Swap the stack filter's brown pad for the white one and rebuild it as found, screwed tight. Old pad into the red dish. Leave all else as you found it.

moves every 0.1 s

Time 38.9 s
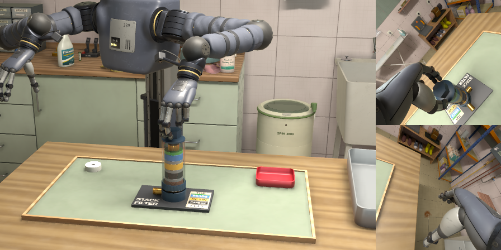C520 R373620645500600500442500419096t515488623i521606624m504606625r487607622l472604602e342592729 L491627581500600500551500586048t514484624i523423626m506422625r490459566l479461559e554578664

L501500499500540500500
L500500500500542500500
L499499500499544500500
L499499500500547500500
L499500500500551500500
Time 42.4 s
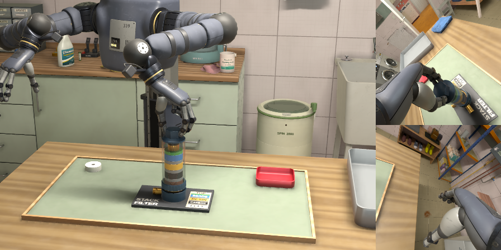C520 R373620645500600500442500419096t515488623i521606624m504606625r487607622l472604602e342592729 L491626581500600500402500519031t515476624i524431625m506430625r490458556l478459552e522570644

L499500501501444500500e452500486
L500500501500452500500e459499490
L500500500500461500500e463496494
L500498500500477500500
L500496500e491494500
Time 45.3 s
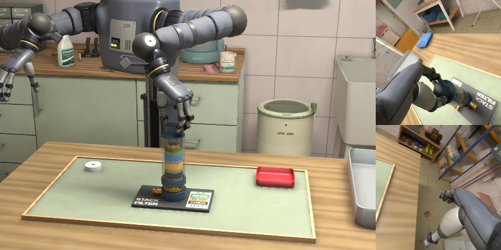C520 R373620645500600500442500419096t515488623i521606624m504606625r487607622l472604602e342592729 L491623581500600500425500566031t515476624i524431625m506430625r490458556l478459552e534566650

L499493501500512500500
L499487501500509500500
L499481500500512500500
L500476501500515500500
L501474501500517501500
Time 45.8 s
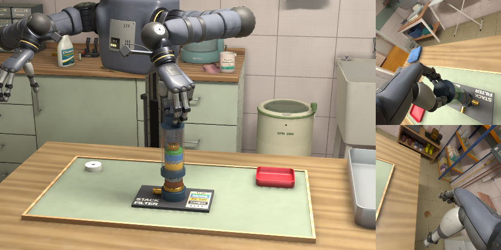C520 R373620645500600500442500419096t515488623i521606624m504606625r487607622l472604602e342592729 L491616581500600500444500583031t515476624i524431625m506430625r490458556l478459552e540566654

L501473501500518501500
L500472500500519500500
L500472500500519500500
L499472500499519500500
L499473500499518500500
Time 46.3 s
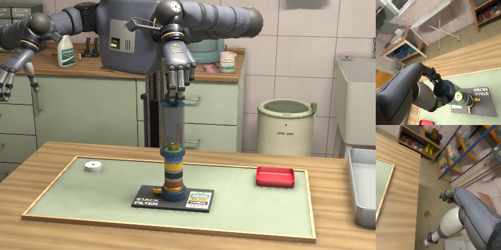C520 R373620645500600500442500419096t515488623i521606624m504606625r487607622l472604602e342592729 L491601581500600500476500597031t515476624i524431625m506430625r490458556l478459552e546568658

L496475499500518500500e502494503
L484480496500518500500
L470486491500518500500
L458494487500517500500
L451499484500516500500
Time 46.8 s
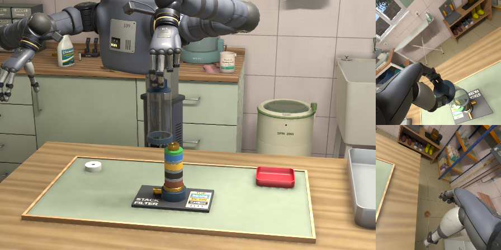C520 R373620645500600500442500419096t515488623i521606624m504606625r487607622l472604602e342592729 L480592578500600500509500600031t515476624i524431625m506430625r490458556l478459552e541562655

L452507484500516500500
L456514486500517500500e471493485
L465522489499518501500t501479494r499499499l500499499
L473529492499518501500
L482538494500518500500
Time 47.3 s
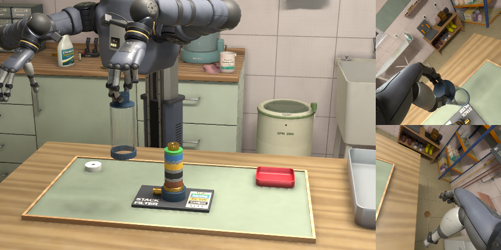C520 R373620645500600500442500419096t515488623i521606624m504606625r487607622l472604602e342592729 L458601571500600500540500592031t515476624i524431625m506430625r490457556l478458551e527561647

L487542495500519500500
L490546497500519501500
L491545498499518501500e496518495
L493542498499517500500e492515494
L493537498500515500500
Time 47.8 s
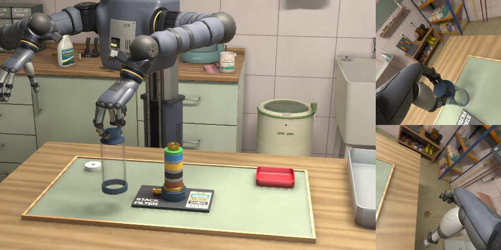C520 R373620645500600500442500419096t515488623i521606624m504606625r487607622l472604602e342592729 L452625568500600500569500573031t515476624i524431625m506430625r490457555l478458551e523570644

L495530499500511500500
L497521499500507501500
L498514500500504501500
L500510501
L500504501
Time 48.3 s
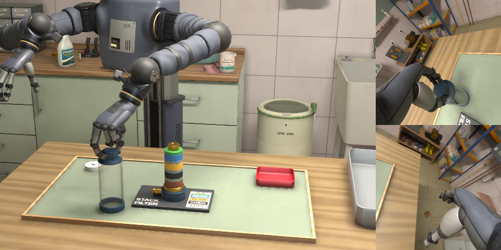C520 R373620645500600500442500419096t515488623i521606624m504606625r487607622l472604602e342592729 L451636568500600500577500563031t515476624i524431625m506430625r490457555l478458551e521576642

hold
hold
L500500500t501484496i499508498m500508497
Lt500495499i500503499m500503499
Lt500501500i500499500m500499500
L500499501t500502500i500498500m500498500
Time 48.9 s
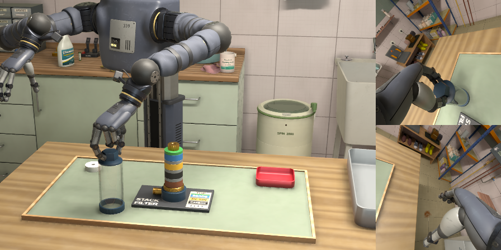C520 R373620645500600500442500419096t515488623i521606624m504606625r487607622l472604602e342592729 L451637568499600500577500564034t515478624i524430625m506429625r490457555l478458551e521576642

L500494501t500503500i500497500m500497500
L501487500500501500500t500500499i500499500m500499500
L504480502500505500500t500504500i500495500m500495500r500500501l500501501
L510477504500510500500t500504500i500495500r500501504l500502503
L515483505500515500500r501503505l501502505
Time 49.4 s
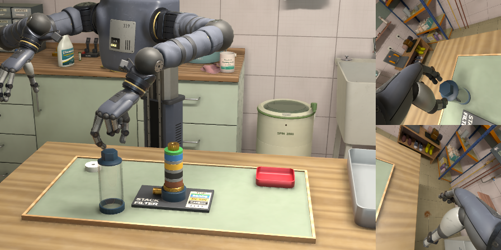C520 R373620645500600500442500419096t515488623i521606624m504606625r487607622l472604602e342592729 L453628569500600500583500555044t515482624i524424625m506423625r490458558l478459553e522575643

L519491506500518500500r500502506l501503504
L521496506500519500500r500501503l501501505e507501503
L521495506500519500500r500500502
L520495507500519500500r500500502
L520496508500520500500r500500502l500500502
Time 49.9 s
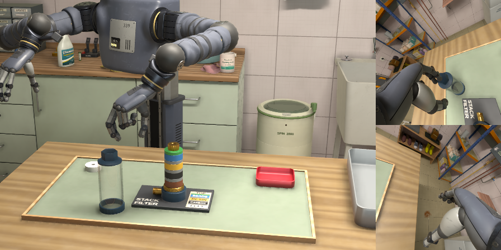C520 R373620645500600500442500419096t515488623i521606624m504606625r487607622l472604602e342592729 L464626572499600500597501523046t515484624i524423625m506423625r490460563l478461558e526576644

L520496507500520499500r500500502
L520496506500519499500r500500502
L520496506500519500500r500500502
L520497507501520500500
L519499507501520499500
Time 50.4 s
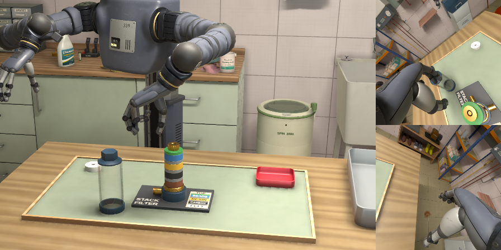C520 R373620645500600500442500419096t515488623i521606624m504606625r487607622l472604602e342592729 L475624576500600500599500486046t515484624i524423625m506423625r490460566l478461560e524577643

L518500507500519500500
L519502507500519500500
L519504507500519499500
L519505506500520499500
L518506506500519500500
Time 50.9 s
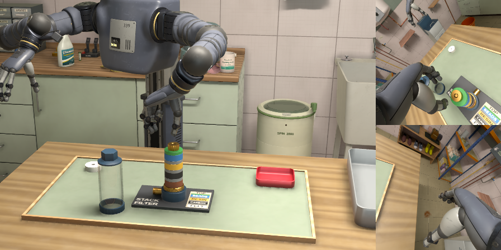C520 R373620645500600500442500419096t515488623i521606624m504606625r487607622l472604602e342592729 L486625579500600500588500452046t515484624i524423625m506423625r490460566l478461560e517578641

L516507505500517500500
L514507505500515499500
L509506504500511499500
L506504503500507500500
hold
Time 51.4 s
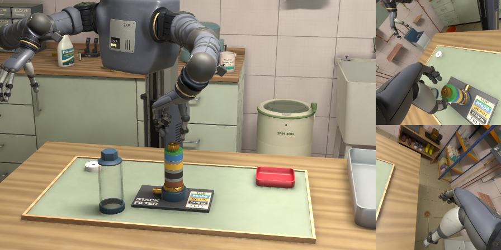C520 R373620645500600500442500419096t515488623i521606624m504606625r487607622l472604602e342592729 L491629581499600500576500435046t515484624i524423625m506423625r490460566l478461560e511580639

hold
L500500500500500499500
hold
L500499500
L500500500
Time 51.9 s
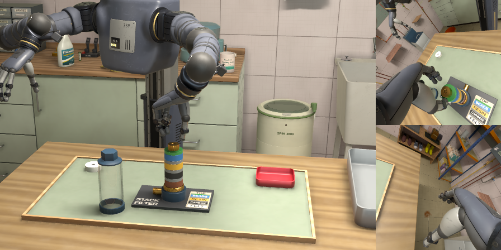C520 R373620645500600500442500419096t515488623i521606624m504606625r487607622l472604602e342592729 L491628581500600500576500435046t515484624i524423625m506423625r490460566l478461560e511580639

L500503500
L501506500
L501511501
L501514501t500497500i500503500m500503500
L501513501t500495500i500502500
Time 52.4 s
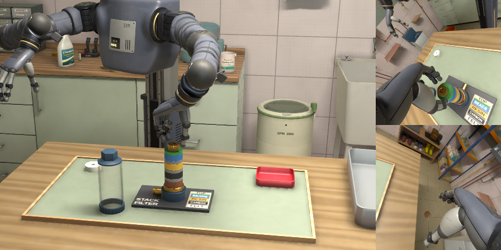C520 R373620645500600500442500419096t515488623i521606624m504606625r487607622l472604602e342592729 L491634581500600500576500435043t515482624i524425625m506424625r490460566l478461560e511582639

L501508500t500497500i500503500m500503500
L501504500t500496500i500505500m500505500
L500501500500499500500t500496500i500505500m500505500
Li500505500m500505500
Lt500496500i500505500m500505500
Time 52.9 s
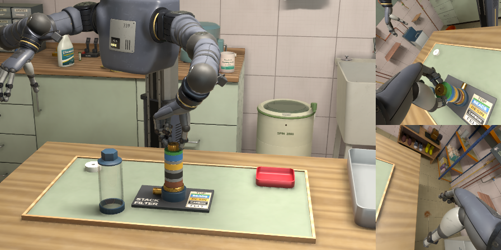C520 R373620645500600500442500419096t515488623i521606624m504606625r487607622l472604602e342592729 L492635581500600500576500435031t515477624i524431625m506431625r490460566l478461560e511583639

Lt500496500i500505500m500505500
L500499501500501500500i500505500m500501500
Lt500496500i500501500
Lt500497499i500502499m500503499
Lt501491498i499505499m500507498r500500498l501500498
L500500500t501488497i499507498m500509497r500500497
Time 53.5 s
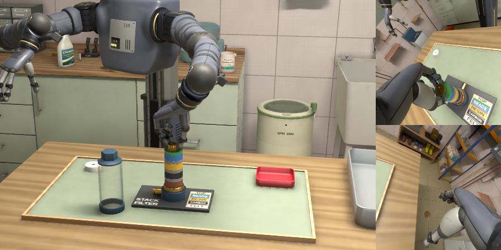C520 R373620645500600500442500419096t515488623i521606624m504606625r487607622l472604602e342592729 L492635582500600500576500435025t515473624i524434625m506433626r490460566l478461559e511583639

Ll501499497
Lt501488497i499507498r500500497
L500500500500499500500r500500497l501500497
Re500500499 L501500500500491500500r500500497l500500498e517496504
L501500500500482500500r500500497l500500498
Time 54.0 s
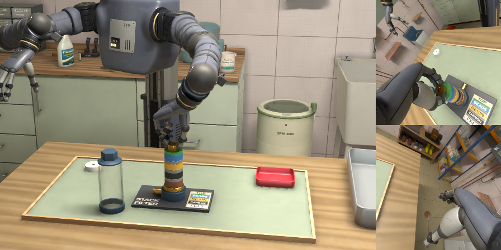C520 R373620645500600500442500418096t515488623i521606624m504606625r487607622l472604602e342592729 L492635581500600500579500439023t515472624i524435625m507433625r490460561l479460555e514583640

L501500500500471500500t501488497m499509497r500499497l500500498
L501500499500463501500t502486496i499507498m499510497l500499498
L501499500500466501500t502484496i498508498r500499498l500499498
L501499500499475501500t502483495i498509497m500511496l500499498
L500500499499486500500r499499498
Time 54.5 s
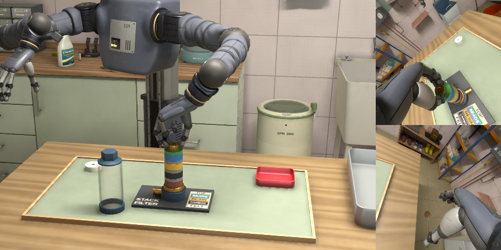C520 R373620645500600500442500419096t515488623i521606624m504606625r487607622l472604602e342592729 L491635582500600500599500487022t515471624i524435625m506433626r490459557l478459552e536582650

Ll500499499
hold
Lm499511496r500498499
L501500499500497500500t501485496i499508498
L501500499500486500500
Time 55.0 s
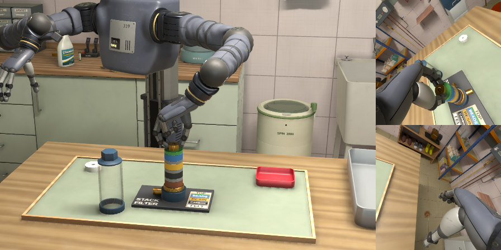C520 R373620645500600500442500419096t515488623i521606624m504606625r487607622l472604602e342592729 L491635582500600500600500493022t515472624i524436625m506433626r490457556l478458551e538582651

L501500499500473500500t501487496i499507498m499510496e525497517
L502500499500463500500t500488497m499509497
L502500499500458500500
L502500499500457500500t500489497
L502500499499459500500i498507498
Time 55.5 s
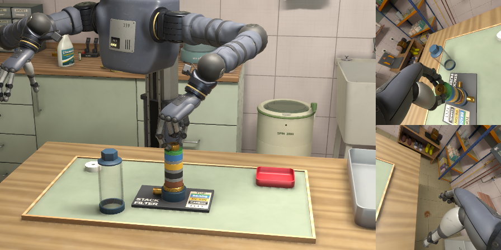C520 R373620645500600500442500419096t515488623i521606624m504606625r487607622l472604602e342591729 L491635582500600501584499554023t516472624i524435625m506433626r490457556l478458551e551581661

L502500499499460500500m500508497
L503500500500460500500
L503500500500460500500
L503500499500459500500
L503500500499456499500
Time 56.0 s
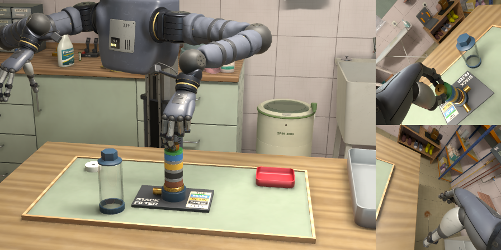C520 R373620645500600500442500419096t515488623i521606624m504606625r487607622l472604602e342591729 L491635582499600501527499596023t516472624i524435625m506433626r490457556l478458551e553581663

Re500501500 L503500500500452499500e483495483
L503500500500448499500
L503500500500444499500t498490497
L503500501500443499500
L503500501501443499500e456496472
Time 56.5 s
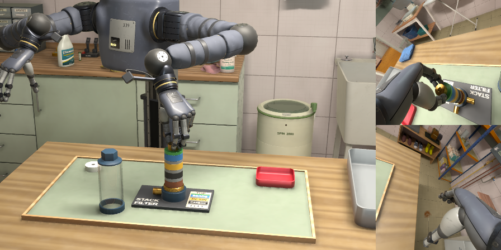C520 R373620645500600500442500419096t515488623i521606624m504606625r487607622l472604602e342592729 L491635581499600500437499578023t516473624i524435625m506434625r490457556l478458551e539579652

L503500501501443499500
L503499502501443498500t498488497i499505499m500506498
L502499503501443499500e452503480
L502500503501443499500e453500485
L502500503501448499500e456494489
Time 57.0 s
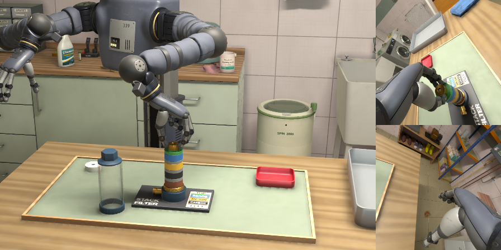C520 R373620645500600500442500418096t515488623i521606624m504606625r487607622l472604602e342592729 L491635581499600500401499485023t515474624i524437625m506435625r490457556l478458551e515579640

L501500503501457499500e461491493
L501499503500471499500
L500499503500486500500e488497498
hold
hold
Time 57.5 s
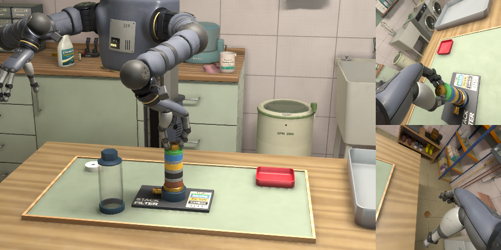C520 R373620644500600500442500418096t515488623i521606624m504606625r487607622l472604602e342592729 L492635581500600500418500443023t515474624i524437625m506435625r490457556l478458551e504576638

hold
L500499501500500500500
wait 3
L500499501500500500500
Lt501486497
hold
hold
L500500502501501500500t501491498i500503499m500504499
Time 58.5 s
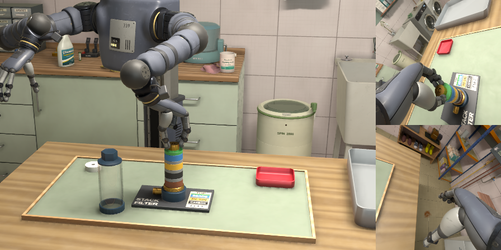C520 R373620645500600500442500419096t515488623i521606624m504606625r487607622l472604602e342592729 L492635581500600499418499443023t514474624i524437625m506435625r490457556l478458551e503576638

L500500503t500497500i500501500m500501500
Lt500501500i500499500m500499500
L500500502500502500500t499502500i499498500m500498500
L499500502500511500500t499503500i500496500m500496500
L500500501500523500500t499504500i500494500m500495500
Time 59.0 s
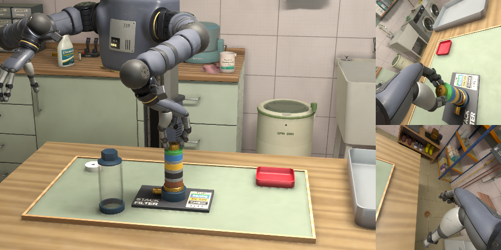C520 R373620645500600500442500419096t515488623i521606624m504606625r487607622l472604602e342592729 L492635581500600500414500449029t515477625i524434625m506432625r490457556l478458551e505576639

L500499500500537500500t499505499i500492500m500494500r500501502l500500503
L500499500500548500500t500502500r500502506l501502505e536487510
L500499500500553500500r500502504l501503505
L500500501500554500500t501499500r500502506l501502504
L500500501500555500500r500501505l500500503
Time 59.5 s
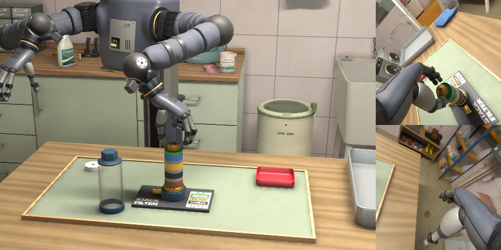C520 R373620645500600500442500418096t515488623i521606624m504606625r487607622l472604602e342592729 L492635581500600500405500532039t514480624i524427625m506427625r490459561l479461556e525571644

L499500501500555500500l500500502
L499500500500554500500l500500502e543506525
L500500500500554500500r500500501
L500500501500554501500r500500501
L500500501500553501500
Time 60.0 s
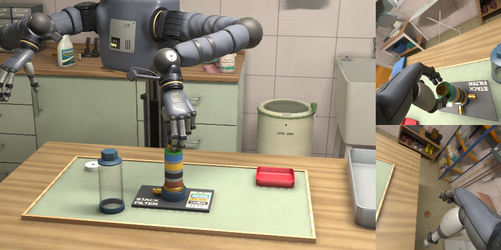C520 R373620645500600500442500419096t515488623i521606624m504606625r487607622l472604602e342592729 L491635581500600501477500597038t515480624i524427625m506427625r490460566l478461559e547576658

L500500499500549501500
L501500499500543501500
L500500499500540501500
L500500500500539500500
L500499499500538500500
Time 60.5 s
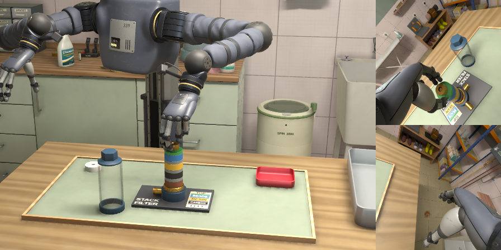C520 R373620645500600500442500419096t515488623i521606624m504606625r487607622l472604602e342592729 L491635581500600501555499584038t515480624i524427625m506427625r490460566l478461559e554579664

L500500499500538500500
L500500499500539500500
L500500500500541501500
L499499500500545501500
L499500500500551500500
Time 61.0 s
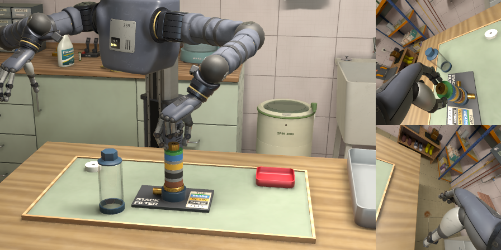C520 R373620645500600500442500419096t515488623i521606624m504606625r487607622l472604602e342592729 L492635581500600501597500524039t515480624i524427625m506427625r490460566l478461559e545578656

L498500500500552500500
L499500500500550500500
L499500500500545500500
L499500501500536500500
L500500502500525499500t500495500i500504500m500505500
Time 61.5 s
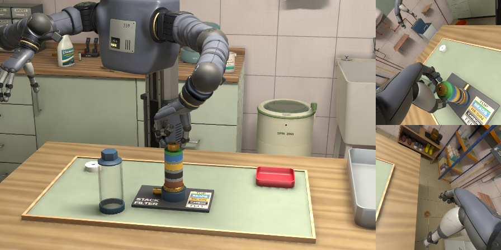C520 R373620645500600500442500419096t515488623i521606624m504606625r487607622l472604602e342592729 L491635581499600500583501443039t515480624i524426625m506427625r490460566l478461559e516581641

L501499501500513499500
Li500504500m500505500
Lt500496500i500504500m500505500
Li500504500m500505500
Lt500496500i500504500m500501500
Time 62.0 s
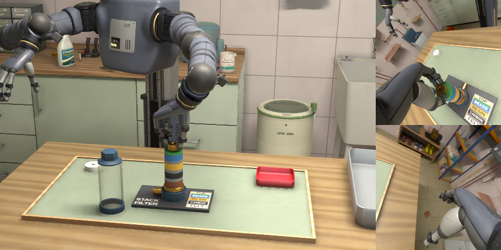C520 R373620645500600500442500418096t515488623i521606624m504606625r487607622l472604602e342592729 L491635581499600500575500434026t515474624i524432625m506433626r490460566l478461559e507582639

L500500500500494499500t500499500i500499500
L501500500500484499500t500495499i500502499m500504498
Re500501500 L501500500500472500500t501490498i499504499m500507498r500500497l501500497e555491517
L501500500499461501500t502485496i499508498m500509497
L501500501499454501500r500500497
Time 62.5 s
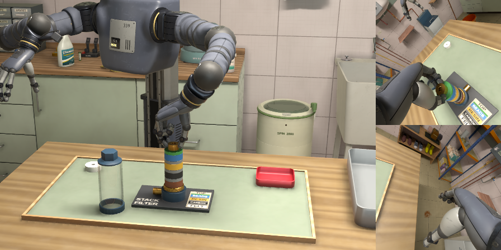C520 R373620645500600500442500418096t515488623i521606624m504606625r487607622l472604602e342592729 L491635581501600500594499467023t515472624i524433625m507434625r490460564l479461557e528579645

L501500501500449501500i499508498r500500497l501499498
L500500500500447501500l501499498
L500499500499451501500r500500497l500500498
L500500500499456500500r500500497l500500498
L500500500500459500500t502487496i499507498l500500498
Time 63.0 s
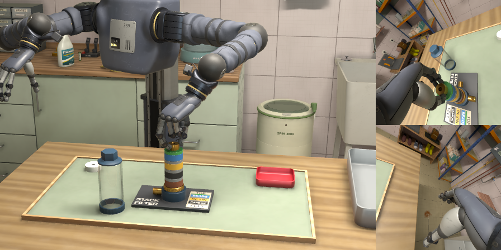C520 R373620645500600500442500419096t515488623i521606624m504606625r487607622l472604602e342592729 L491635581501600500585499553023t515472624i524434625m507435625r490460560l479460554e550580660

L500500500500461500500t502486496r500499497l500499498
L500500500500461500500l500499498
L500500500500460500500
L500499500500459501500
Re500501500 L500499500500458500500r499499499l500499499e491494491
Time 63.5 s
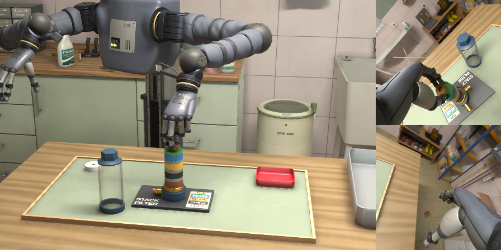C520 R373620645500600500442500419096t515488623i521606624m504606625r487607622l472604602e342592729 L491635581500600501528499596023t515472624i524434625m507435625r490459557l478459552e553580663

L500500499500454500500
L500499499500449500500
L500499499500445500500t502487497i498506499m499506498r500498499e468490474
L500500499500444499500t502485496m499507498
L500499499500445499500
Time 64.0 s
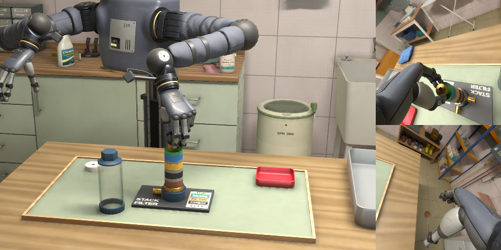C520 R373620645500600500442500419096t515488623i521606624m504606625r487607622l472604602e342592729 L491635581499600500440500580023t515473624i524434625m506436625r490457556l478458551e540576652

L500500499500445499500m500506498e453494474
L501500499500445500500
L501500499501444500500
L501500499501444500500
L501500499501446500500e455506488
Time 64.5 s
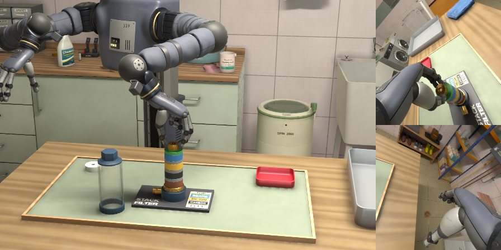C520 R373620645500600500442500419096t515488623i521606624m504606625r487607622l472604602e342592729 L491635581500600500400500491023t514473624i523435625m506435626r490457555l478458551e516576641

L501500500500455500500
L501500500500466501500e471500495
L501500500500481501500
L501500500500493501500
L501500500
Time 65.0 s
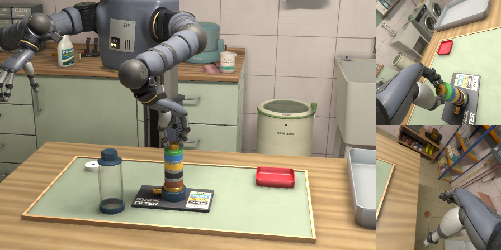C520 R373620645500600500442500419096t515488623i521606624m504606625r487607622l472604602e342592729 L491635581501600500417500444023t514473624i523435625m506435626r490457555l478458551e503577638

hold
Lt503487497i499505499m500505498
Lt501495499i500502499m500502499
Lt500501500i500499500m500499500
Lt500502500i500498500m500498500
L501500500500501501500t500503500i500497500m500497500
L500500500500510500500t500504500i500496500m500496500
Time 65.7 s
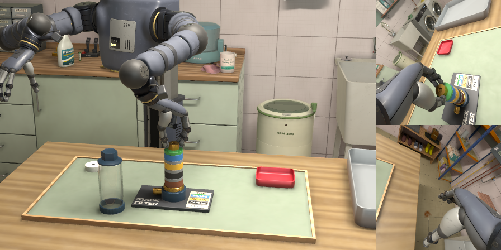C520 R373620645500600500442500419096t515488623i521606624m504606625r487607622l472604602e342592729 L491635581500600500417500444028t513476624i523432625m506433626r490457555l478458551e504577638

L500500500500522500500t501506500i500494500m500493500r500501502l500501501e516492502
L500500500501536500500t501504500r500502506l501502505
L500500501500547500500t501502500r500502504l500502504
L500500501500553501500r500501507l501502506e543489513
L500500501500555501500r500501505
